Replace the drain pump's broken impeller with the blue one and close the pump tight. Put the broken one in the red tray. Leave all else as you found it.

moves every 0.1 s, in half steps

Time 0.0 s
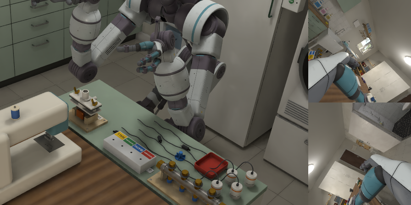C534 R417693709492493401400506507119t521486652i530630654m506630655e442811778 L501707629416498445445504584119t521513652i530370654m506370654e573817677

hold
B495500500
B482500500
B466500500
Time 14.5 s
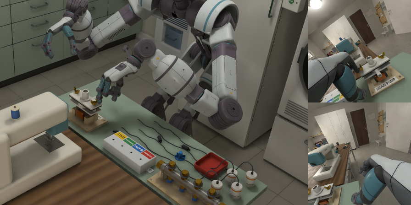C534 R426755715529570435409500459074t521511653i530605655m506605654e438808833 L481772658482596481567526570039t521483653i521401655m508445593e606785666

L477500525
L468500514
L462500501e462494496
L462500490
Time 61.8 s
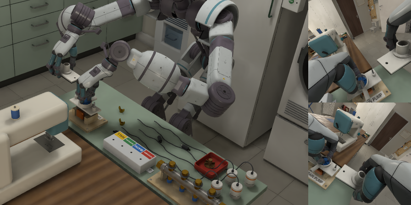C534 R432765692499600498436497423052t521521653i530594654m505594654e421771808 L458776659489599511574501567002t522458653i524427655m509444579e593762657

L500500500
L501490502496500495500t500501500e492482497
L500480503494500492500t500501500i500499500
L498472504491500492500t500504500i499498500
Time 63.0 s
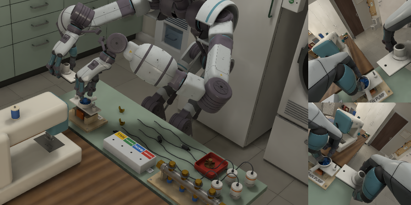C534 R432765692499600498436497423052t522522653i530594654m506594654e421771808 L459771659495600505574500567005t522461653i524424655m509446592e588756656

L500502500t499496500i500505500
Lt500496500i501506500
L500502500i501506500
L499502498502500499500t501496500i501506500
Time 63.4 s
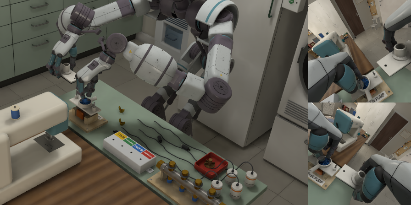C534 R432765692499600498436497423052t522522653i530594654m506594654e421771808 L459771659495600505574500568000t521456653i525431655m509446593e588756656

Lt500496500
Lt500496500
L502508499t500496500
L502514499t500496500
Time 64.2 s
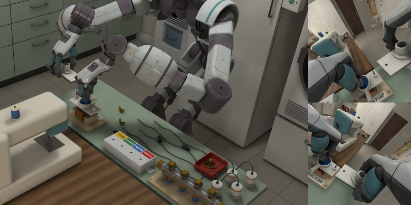C534 R432765692498600498436497423052t522522653i530594654m506594654e421771808 L458773659495600505574500568000t521451653i525436655m509446590e589758656

Lt501491497i501507497m500500496
L500532500t501492498i501505498m500500496
Lt502481493i503518493
Lt503476491i504524490m500500497
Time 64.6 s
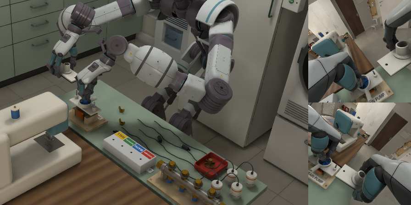C534 R432764693498600498436497423052t522522653i530594654m506594654e421771808 L459773659494600505573501568000t521451653i525436655m509446585e589758656

L500530500i504523490m500500497
L500514500t502485494i502513494m499500500
L502492499t500502498i498493500m500500506
L510458497499498498500t500513500i497485500m500500508e502470493
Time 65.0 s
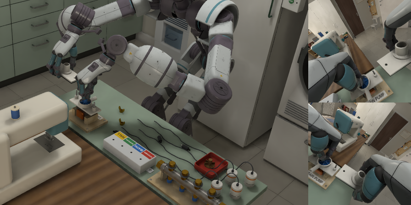C534 R432765692499600498436497423052t522522653i530594654m506594654e421771808 L459772659495600506574500568000t521450652i525435655m508446585e589758656

L529430494497494500500t501514501i498485500m500500507
L566438488494486500500m500500505
L598474485493478498500
L612502483490474498500m500500501
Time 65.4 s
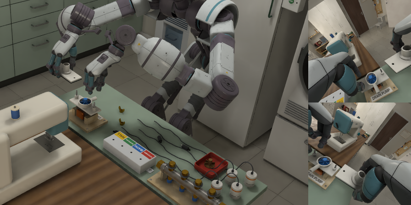C534 R432765692499600498436497423052t522522653i530594654m506594654e421771808 L471762656495600501567502574010t522463653i523420655m509446593e597752654

R502500496 L613514491490474498500t500501500e595496498
R511500485 L602532515492478497500e588502501
R525500471 L589548540495484497500e576510506
R544502447499500498500 L564566563
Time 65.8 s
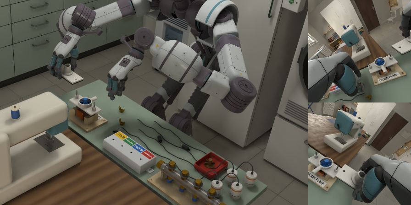C534 R434765689499600498436497423052t522522653i530594654m506594654e422771805 L491768658496600495555507583011t522464653i523420655m509446593e614753654

R557504428497500497500 L544574573
R568506416497500497500 L531578579
R569506412497502497500e541492418 L524570574
R566504417t501524495i499485498 L518552558
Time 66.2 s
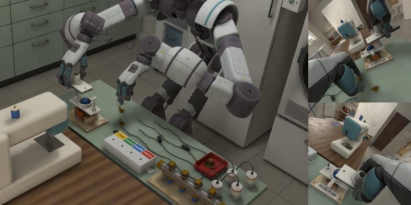C534 R447766673501600497436498423052t522522653i530594654m506594654e429770789 L499782673496600494554507584011t522464653i523420655m509446593e620760657

R558504429497500497500 L512534539
R541512449 L506518519
R522520471
R508516488
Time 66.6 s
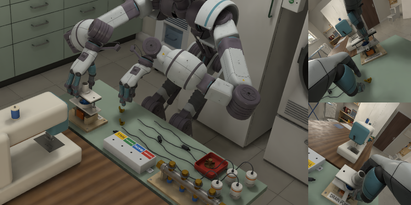C534 R456768662502600496436499423052t522522653i529595655m506594654e435770779 L501787678497600494554507584011t522464653i523420655m509446593e620762658

R502506499 L498500501500498500500
hold
L501500502500500500500
hold
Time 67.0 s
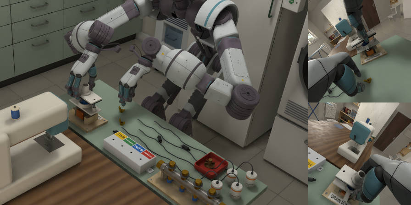C534 R456769661502600496436498423052t522522653i529595655m506594654e436771779 L501787679497600494553507584011t522464653i523420655m509446593e620763658

R500502500497500500500
R500506500496500498500
R498506501
R498502501499500498500
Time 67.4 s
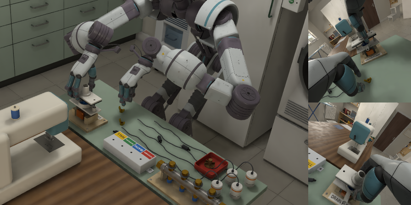C534 R456770661503600494436497423052t522522653i529595655m506594654e436772780 L501787679497600494554507584011t522464653i523420655m509446593e620763658

R500502500
hold
R502504499
hold
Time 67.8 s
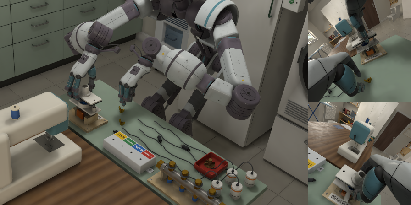C534 R456770661504600494436497423052t522522653i529595655m506594654e436772780 L501787679497600494554507584011t522464653i523420655m509446593e620763658

R501504502
hold
R500502500t500524495i500484497m501492499
R500502500
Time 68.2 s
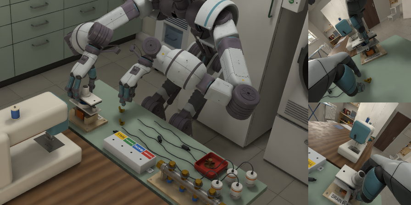C534 R456771661504600494436497423052t522522653i529595655m506594654e436773780 L501787679497600494554507584011t522464653i523420655m509446593e620763658

R500506500
R500510500
R500512500
R500512500
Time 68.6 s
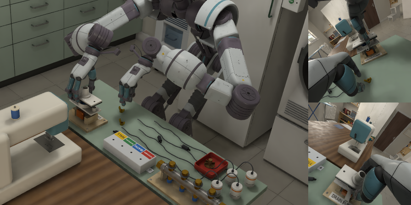C534 R456773661504600494436497424052t521522653i529594655m506594655e436774781 L501787679497600494554507584011t522464653i523420655m509446593e620763658

R500512500
R500512500
R500512500
R500510500
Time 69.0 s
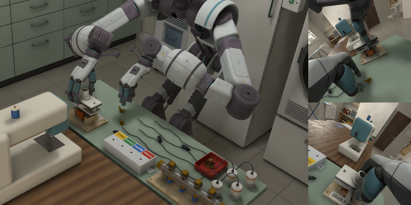C534 R456776661504600494436498424052t521522653i529594655m506594655e436775782 L501787679497600494554507584011t522464653i523420655m509446593e620763658

R500510500
R500508500
R500500500
hold
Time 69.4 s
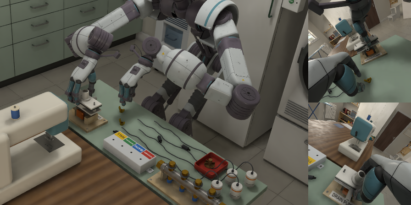C534 R456776661503600494436497424052t521522653i529594655m507594655e436776782 L501787679497600494554507584011t522464653i523420655m509446593e620763658

hold
R500500500t503524495i500485497m500491498
hold
hold
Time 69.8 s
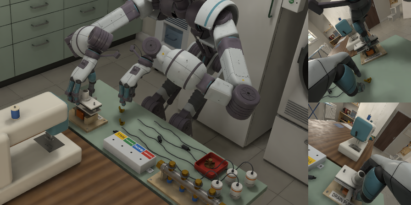C534 R456776661503600494436497424052t521522653i529594655m506594655e436776782 L501787679497600494554507584011t522464653i523420655m509446593e620763658

Rt502520496i500487498m500492498 L495510494
R500500500500498500500t500509499i500495500m500497500 L489522491
Rt499500500i500501500m500501500 L488534489500502500500
R500500500500502500500 L489538491
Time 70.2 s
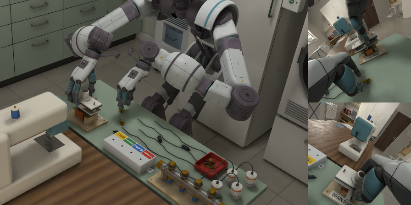C534 R456776661503600494436497423055t521520653i529596655m506595655e436776782 L499792677497600494554507584011t522464653i523420655m509446593e620764658

Rt500499500i500501500m500501500 L494536492
R500498500m500501500 L497530497
R500484500t500498500i500502500m500502500 L500516500
R500464500t500494500i500505500m500506500
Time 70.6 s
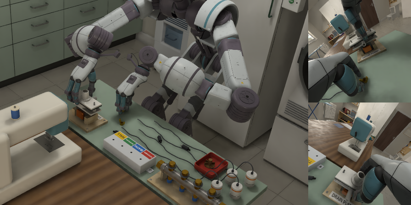C534 R456775661503600494435498424058t521519653i529597655m506596655e436775781 L498797676497600494554506584011t522464653i523420655m509446593e621767659

R500438500t500491500i500508500m500508500
R500424500t500490500i500510500m500510500
R500432500t501490500i500511500m500510500 L500500500
R500452500t501492500i500509500m500509500
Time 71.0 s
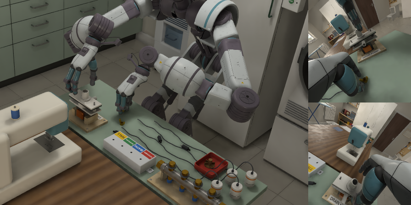C534 R456761661503600494435497424083t521507653i530610655m506609655e436768777 L499797676496600494554507584011t522464653i523420655m509446593e621767659

R499476498e496480495
Rt500497500
hold
hold
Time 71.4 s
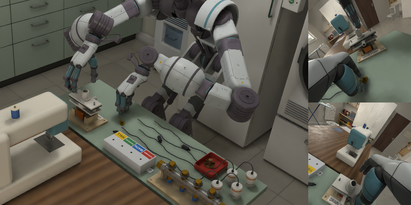C534 R456759661503600494435497424091t521502653i530613655m506613655e435766777 L498797676497600494554507584011t522464653i523420655m509446593e621767659

R492500512496502495500 Lt500499500i500501500
R481502527491506492500 L500500500500498500500t500496500i501504500
R466504547485510489500
R458504562481514484500 L498500501500502500500t500496500i501504500
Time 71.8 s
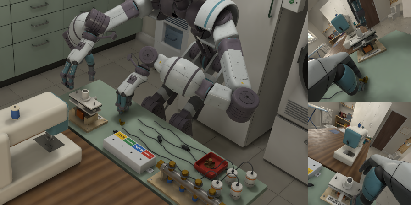C534 R452759668509599486431496427091t521502653i530613655m506613655e433770783 L498797676496600494554507584006t522461653i524423655m509446593e621767659

R452504573479516481500 Lt500496500i500504500
R449506575477518480500e477556593 Li500504500
R448506578477518480500 Lt500496500i500504500
R447506579476518481500 Lt499496500i500504500
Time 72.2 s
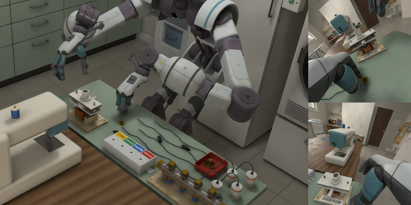C534 R442760683519593468422495437091t521502653i530613655m506613655e429782801 L498797676496600495555507583000t522456653i524428655m509446593e621767659

R447508579476518481500 Lt499496500i500504500
R446510578477518480500 L500496500t500496500i501504500
R448508578477518480500 L500482500t500496500i500505500
R450508577477518480500e508548599 L500464500t500498499i500502499
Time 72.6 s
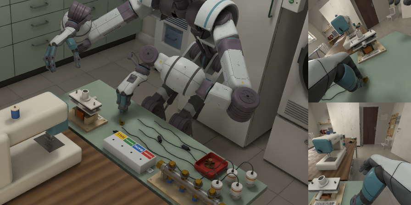C534 R432761698526582450414496449091t521502653i530613655m506613655e429794822 L498795676496600495555507583000t521454654i524431656m509446593e621767659

R453508571479516481500e512544595 L500438500t501494498i501506498m500500497e481470487
R458508565480516483500e516538584 L498414501t501490496i502510496m500501496e476460484
R468506549484512487500 L497398500t501489496m500501496e470454483
R479504534491508492500 L493396501500498500500t501489497i502511496m500500496e460456484
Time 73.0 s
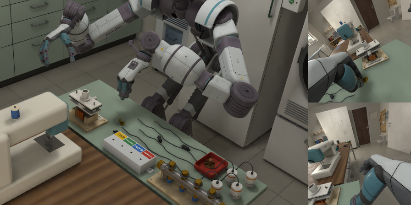C534 R424761710529572437409500458091t521502653i530614655m506613655e432802839 L498777677496600494555507583000t521452652i525432655m509447589e617760656

R489502515496504495500 L472404501500492500500m500500496e432462485
L444420506502488499500m500500496e397464488
L414452510500482497500m500500496e382446488
L397478512500476497500e377422492
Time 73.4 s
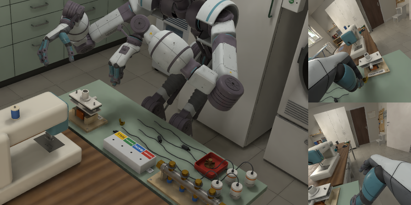C534 R423762710529571436409501459091t521502653i530613655m506613655e433803841 L485763678497600495546506589000t521452653i525432655m509446584e599751654

R498500501 L390494507499472498500m500500496e381408499
L391498498498474501500e395404506
L397500478498482501500e417408510
L404500458m500499498e441438511
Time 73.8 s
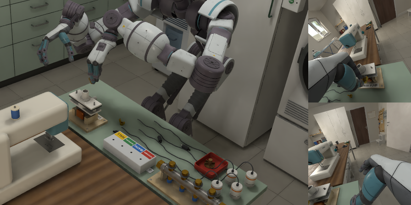C534 R423762711529571436409501459091t521502653i530613655m506613655e433803841 L464763676499600494532506595000t521452653i525432655m509446580e577732655

L418502447e457474511
L433506449e464498510
L458516463e483510504
L477522480e496514501
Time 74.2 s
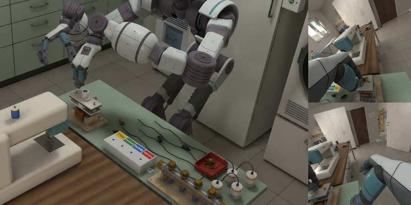C534 R423762711529571436409501459091t521502653i530613655m506613655e433803841 L451764667499600494531506595000t521452653i525432655m509445579e568728657

L494518492
hold
hold
hold
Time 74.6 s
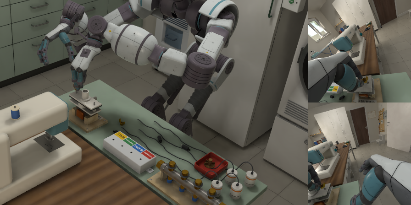C534 R423762711529571436409501459091t521502653i530613655m506613655e433803841 L451766667499600494532507595000t521452653i525432655m509445579e569730657

R500500500 L500502500498500504500
L504504505495500515500
L508506506492500525500
L508508503493500519500
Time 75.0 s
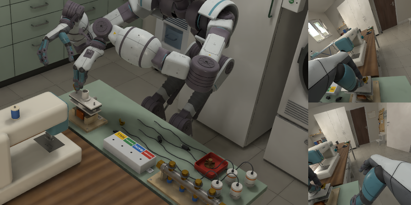C534 R423762711529571436409501459091t521502653i530613655m506613655e433803841 L451767667487599490530514594000t521452653i525432655m509445579e572732656

L506508500
hold
L497504500
L500504500
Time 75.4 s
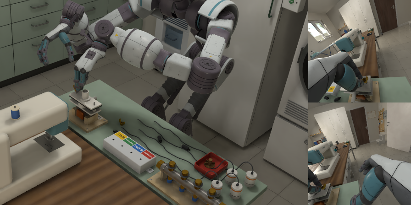C534 R423762711529571436409501459091t521502653i530613655m506613655e433803841 L451768668486598489530515594000t521452653i525432655m509445579e574734655

hold
L500502500
hold
L500502500
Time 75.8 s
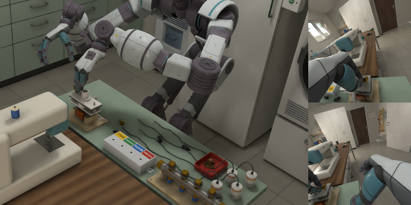C534 R423762711529571436409501459091t521502653i530613655m506613655e433803841 L452768668486598489530515594000t521452653i525432655m509445579e574734655

L500504500
L500506500t502489496m500499499
L498508501
hold
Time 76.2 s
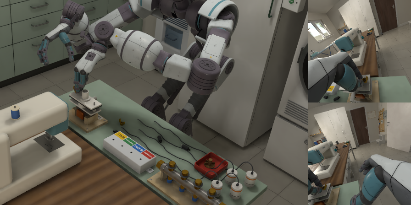C534 R423762711529571436409501459091t521502653i530613655m506613655e433803841 L451770668486598489530515594000t521452653i525432655m509444578e574735656

hold
L500500500
hold
Lt502492498i501508497
Lt500498499i500503499
L500500500500498500500t500501500i500499500
hold
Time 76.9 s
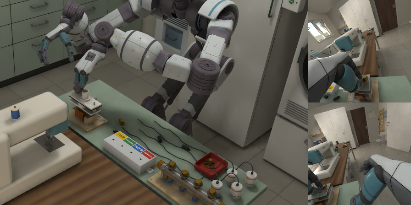C534 R423762711529571436409501459091t521502653i530613655m506613655e433803841 L451770668486598489530515594000t521453653i525430655m509444578e574735656

L500500500500500500500t500501500i500499500
L500500500500502500500
Lt501503500i500497500
L500500500500504500500t500507500i499492500m500502503
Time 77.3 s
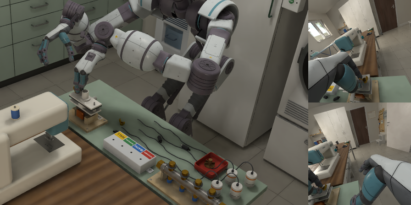C534 R423762711529571436409501459091t521502653i530613655m506613655e433803841 L451770668486598489530515594000t521455653i525428655m509444578e574735656

L500502503497506500500t500510500i498489499m500501505e510494497
L501502504497512500500t500512501i498489500m500501510
L500502506494516500500t500512500i498489500
L502504506493520498500t500512500i499489500m500500504
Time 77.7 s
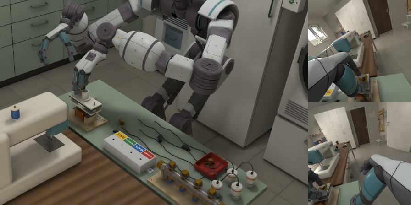C534 R423762711529571436409501459091t521502653i530613655m506613655e433803841 L451770668485598487539518590019t521469653i522414655m509446588e576734655

L501506507493522498500t500512500i499489500m500500503
L501506507493524498500t500512500i499489500m500500503
L501504507492524499500t500508500m500500504
L502504509492524499500e529494494
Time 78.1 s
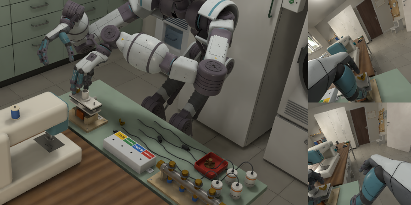C534 R423762711529571436409501459091t521502653i530613655m506613655e433803841 L452771670484597484554522581037t521482653i521402655m509446592e581735654

L502506509492524499500
L502504506493520498500
L501504504496516498500
L501502504497512500500
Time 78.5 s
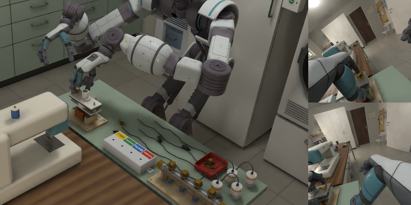C534 R423762711529571436409501459091t521502653i530613655m506613655e433803841 L452772671483597482565525572038t521482653i521402655m509446592e585734653

L501502507497508500500
L498502523
L494502539500502500500
L499502545
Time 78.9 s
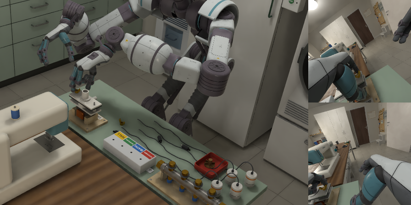C534 R423762711529571436409501459091t521502653i530613655m506613655e433803841 L451772676483597481567526570039t521482653i521400655m509446592e584735653

L510500539e493496501
L525500529i501504500e509494498
L533500517i501506500e525496495
L534500500
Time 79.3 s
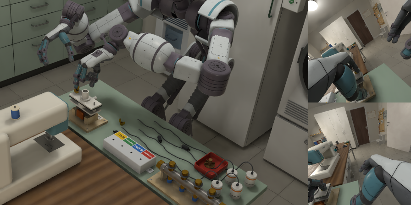C534 R423762711529571436409501459091t521502653i530613655m506613655e433803841 L456773681482597481567526570039t521483653i522400655m509446592e584734653

L531500481i499506499
L521502466
L509502458
L493500458
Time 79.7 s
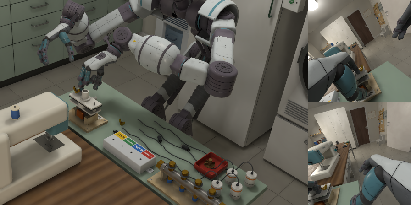C534 R423761711529571436409500459091t521502653i530613655m506613655e433803841 L459773675483597481567526570036t521483653i522407654m509446592e591735652

L482500463i499497500e497496500
L472502479i499496501e483494501
L468502493i499495501
L469500513i499495501
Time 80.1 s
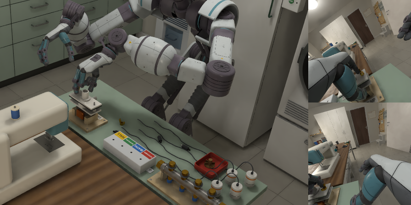C534 R423761710529571436409500459091t521502653i530613655m506613655e433803841 L455773672483597482567525570037t521482653i521405655m509446592e588734653

L474500525i499495500
L486500536i500497500
L497500539
L511500538e497496500
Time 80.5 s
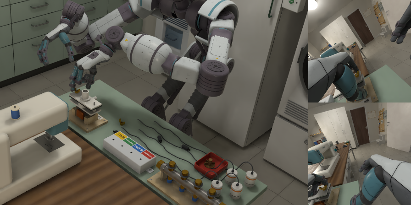C534 R423762710529571436409501459091t521502653i530613655m506613655e433803841 L452773678483597481566525570041t521482653i520396655m509446592e583735654

L523500530i501504500
L531500515i501506500
L535500501i501508500
L534500481i499509499
